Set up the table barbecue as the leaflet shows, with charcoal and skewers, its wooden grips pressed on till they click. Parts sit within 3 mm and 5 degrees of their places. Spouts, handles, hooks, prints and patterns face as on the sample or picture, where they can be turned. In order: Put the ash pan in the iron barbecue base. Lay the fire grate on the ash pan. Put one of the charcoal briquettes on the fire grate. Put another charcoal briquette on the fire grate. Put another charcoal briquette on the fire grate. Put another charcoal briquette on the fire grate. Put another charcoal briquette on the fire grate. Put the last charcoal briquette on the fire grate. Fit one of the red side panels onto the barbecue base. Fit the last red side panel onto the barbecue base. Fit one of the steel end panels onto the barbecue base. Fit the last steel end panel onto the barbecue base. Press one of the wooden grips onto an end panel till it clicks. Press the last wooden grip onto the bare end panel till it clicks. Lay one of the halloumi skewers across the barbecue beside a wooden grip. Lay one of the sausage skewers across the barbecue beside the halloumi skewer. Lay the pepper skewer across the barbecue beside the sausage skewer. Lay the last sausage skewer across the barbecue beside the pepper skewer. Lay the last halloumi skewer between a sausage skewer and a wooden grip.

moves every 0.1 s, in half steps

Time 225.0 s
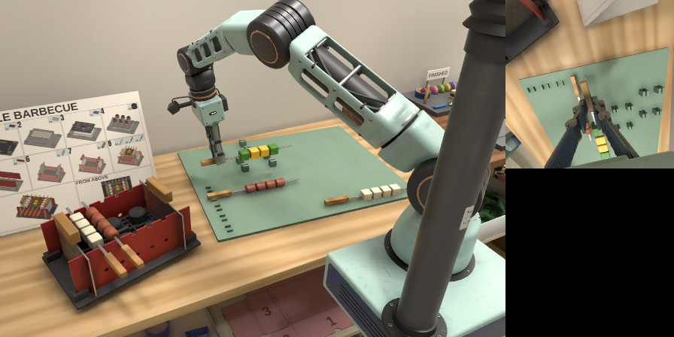C532 R474652511515599508459499591013e509553439

R479444444499466498500
R479460438499462498500
R479468439499464498500
R479474439499464498500
R477478438500464500500
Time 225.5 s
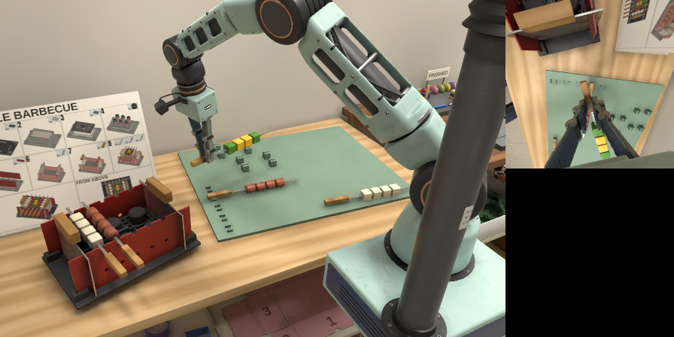C532 R468643494512598513429500571013e512539426

R477482440500464500500
R477482440497464499500
R477482440497464499500
R479482439500464500500
R479482438500464500500
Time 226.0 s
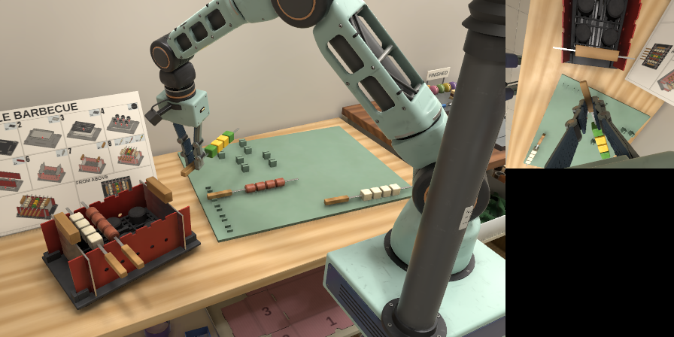C532 R462638477507598516409500542013e517531416

R479480439499464498500
R480482441499464498500
R477482440500464500500
R477482438500464500500
R479482439500464500500
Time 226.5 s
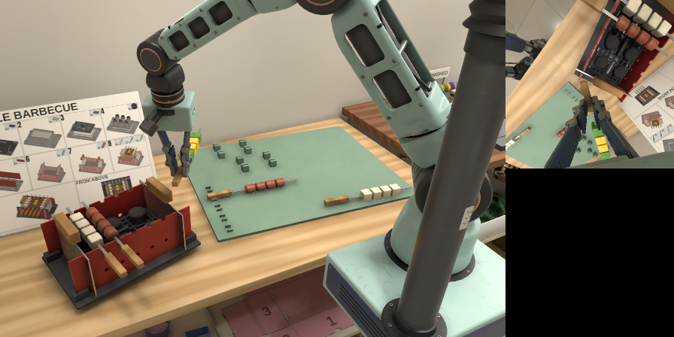C532 R456633460501598518400500508013e522525409

R479482439500464500500
R477480440500464500500
R477482438500464500500
R477482440500464500500
R479486439500464500500
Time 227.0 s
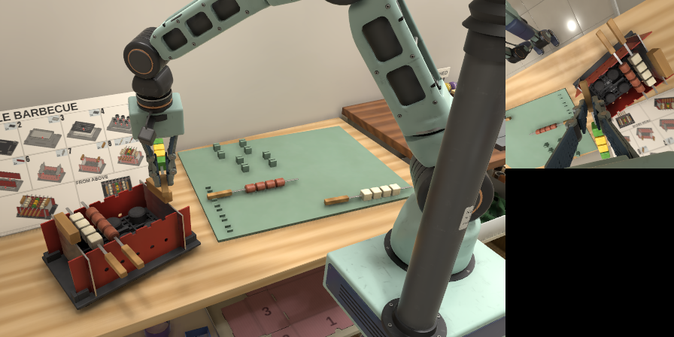C532 R450628444495598517404500473013e527521404

R479488438498464501500
R479496439500464500500
R477506440500464500500
R477528440500464500500
R481550445500466500500
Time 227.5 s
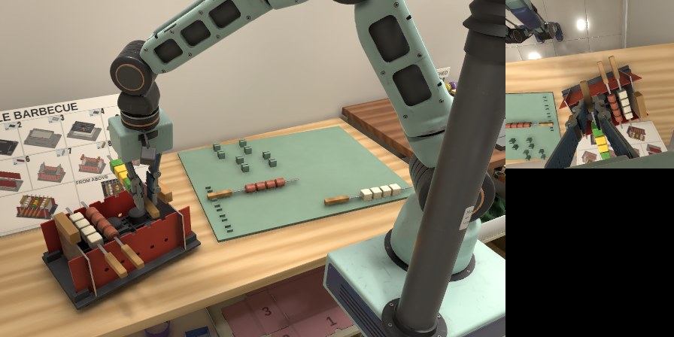C532 R444631427490598514419500442013e527520401

R487570462500476500500e471518491
R492576477500486500500
R497560491
R499536498
R500516500
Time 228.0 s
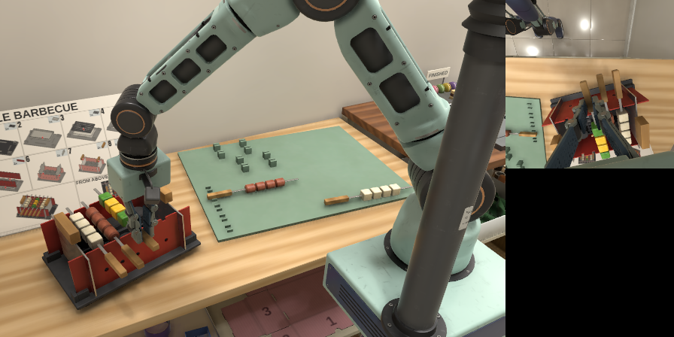C532 R442646422489599513424500435013e520525400

hold
hold
hold
R501504502501500502500
R501510502
R501514502
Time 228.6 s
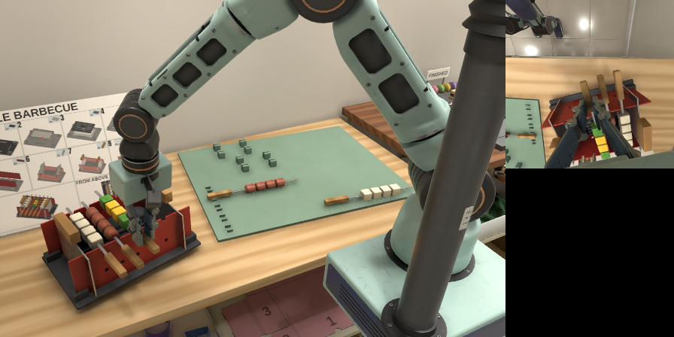C532 R443648423488598513424500435013e519526400

R498516501
R498516501501500502500
R500514500
R502510499
R500508500500500500510
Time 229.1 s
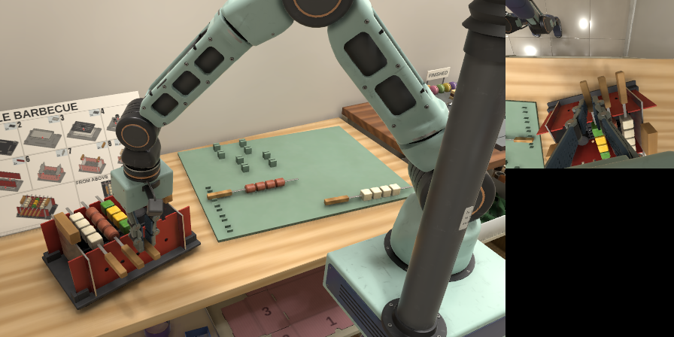C532 R442652423488598513424500435014e517527400

hold
hold
hold
hold
hold
R500488500
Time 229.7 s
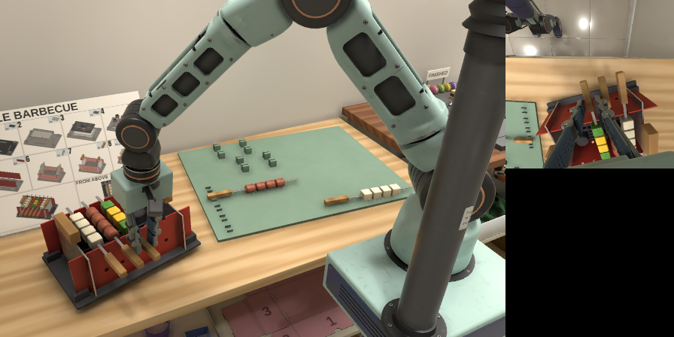C532 R442653423488598513424500435024e517527400

R500470500
R500444500
R500422500500500500505
R500406500
R503404501500502500500
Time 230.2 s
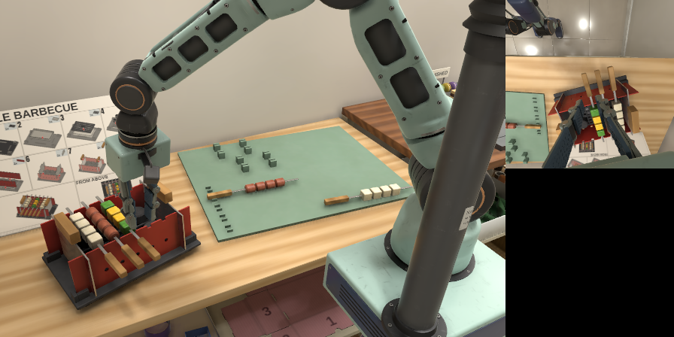C532 R442633423487598513424499435029e525522400

R508408516500512500500
R515428533499522498500
R518460547499530498500
R521490554500536500500
R525510555500538500500
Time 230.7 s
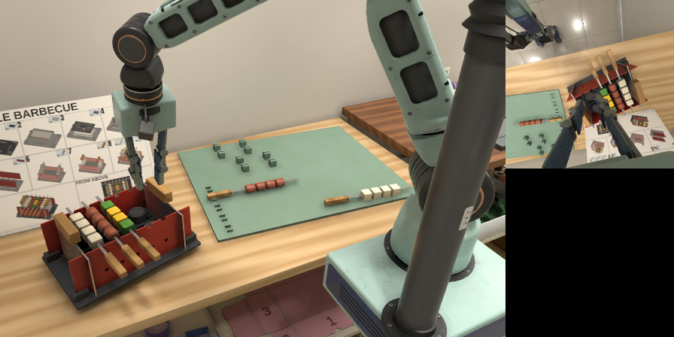C532 R447620434491598516410499456029e532518400

R525520555500536500500
R523526554500536500500
R522528552500536500500
R525530553502538499500
R525532553502538499500
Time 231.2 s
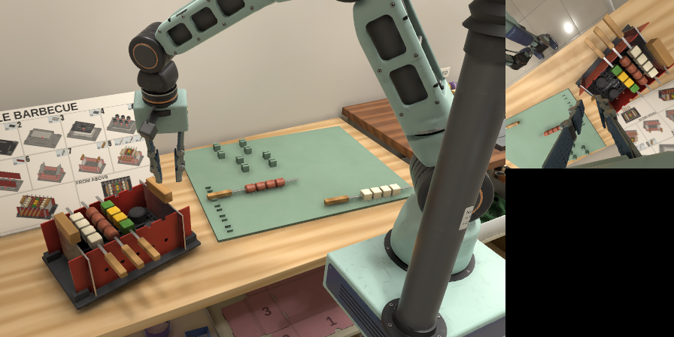C532 R453627447497598517401499486029e528520403

R525532555500536500500
R525532555500536500500
R525530553500536500500
R524530551500536500500
R522530552500536500500
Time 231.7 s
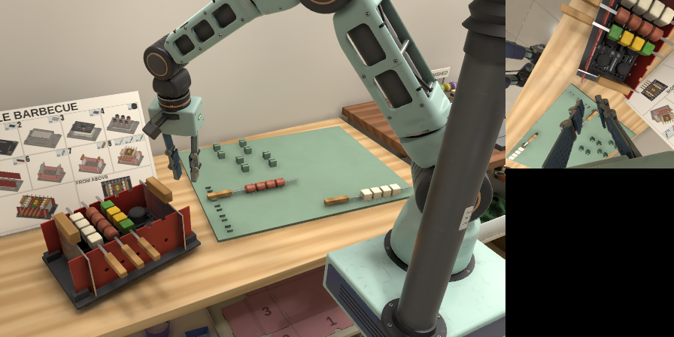C532 R461636463503599517403499525029e523524408

R525530553502536499500
R525532553502536499500
R525530553500536500500
R525530553500536500500
R525530553500536500500
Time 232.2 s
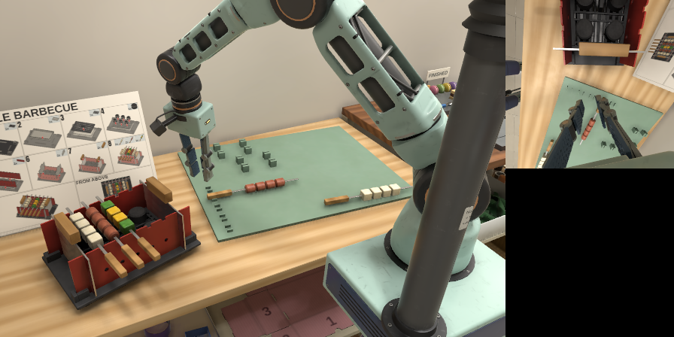C532 R467644476509598515416500554029e516531415

R525532553500538500500
R523532554502536499500
R525532553502536499500
R524532551500536500500
R525534553501536502500
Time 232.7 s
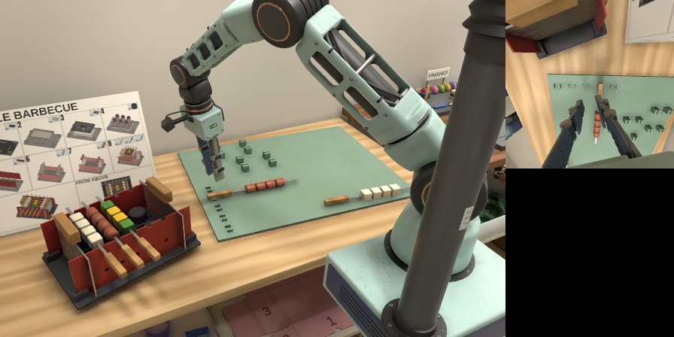C532 R473653491514598510440500580029e511540424

R522538552501536502500
R521542548500532500500
R519546544502528499500
R512540530502520499500
R506528511501510502500
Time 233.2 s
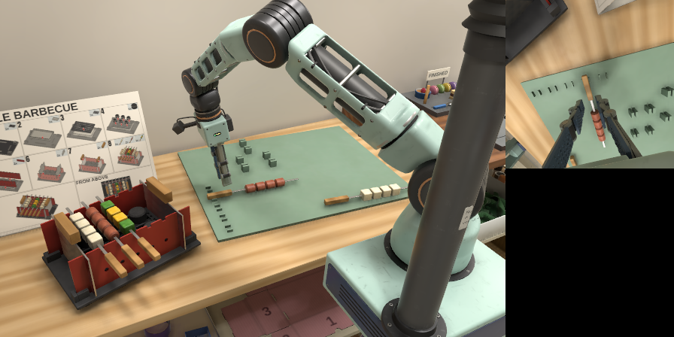C532 R479665504517598506466500594029e507552434

R503514501
R500504500
hold
hold
R500510500
R498522501
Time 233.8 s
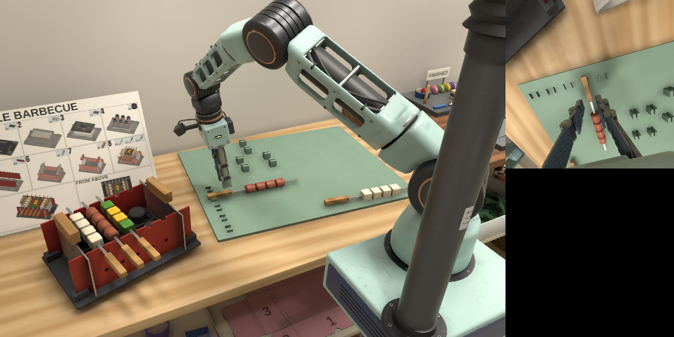C532 R479667504516599506466500594029e507553435

R498534501
R498538501
R500534500
R500524500
R500512500
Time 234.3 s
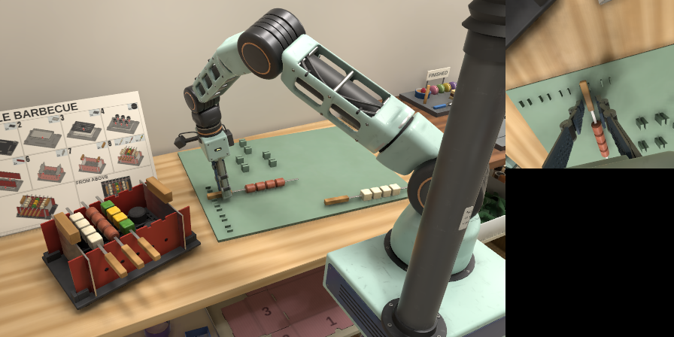C532 R479676504516599506466500594029e505558437

hold
hold
R500500500500500500472
hold
hold
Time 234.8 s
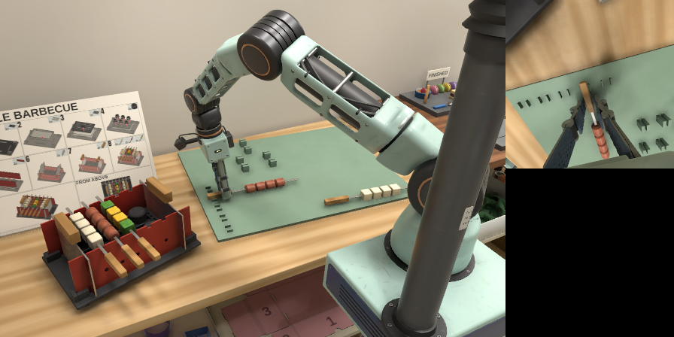C532 R478676504516599506466500594023e505558437

hold
hold
hold
hold
hold
R500486500
